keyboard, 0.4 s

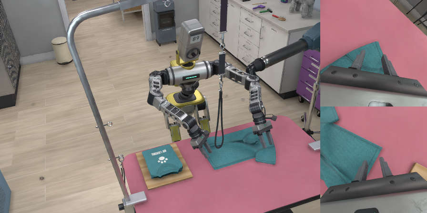R 167 1221 1280, 46 84 -28, -52 -1 -85, 35. L 497 1209 1314, 25 79 -56, -79 -17 -59, 48. Base. Camera 2189, -4 57 82, 100 8 0

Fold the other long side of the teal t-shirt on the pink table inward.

R> f3 s13 k3 e1 l5 L> d3 f5 s16 k3 e12 l9 z3
